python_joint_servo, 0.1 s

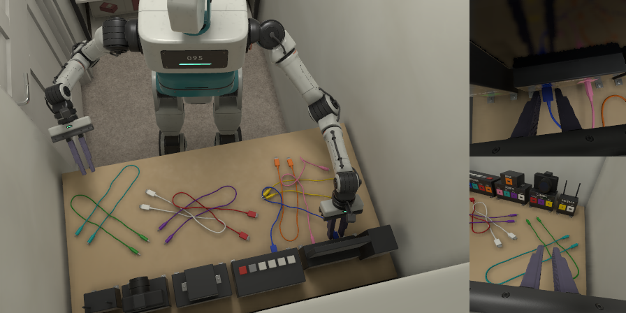R joints -26 31 42 136 70 -66 -21, 418 -364 948, 82 29 -50, 34 -94 0, 18. L joints 51 39 -22 66 40 -84 10, 647 458 869, 41 7 -91, 16 -99 0, 29. Torso joints 341. Base. Camera 906 24 2255, -37 7 -93, 5 100 5
right.servo_j([-0.456, 0.539, 0.741, 2.366, 1.228, -1.153, -0.358])
right.gripper.move(0.018)
left.servo_j([0.884, 0.676, -0.385, 1.146, 0.692, -1.469, 0.167])
left.gripper.move(0.029)
torso.move(0.341)
base.move(0.000, 0.000, 0.000)

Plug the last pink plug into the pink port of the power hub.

left.servo_j([0.883, 0.677, -0.383, 1.147, 0.696, -1.469, 0.165])
left.gripper.move(0.034)
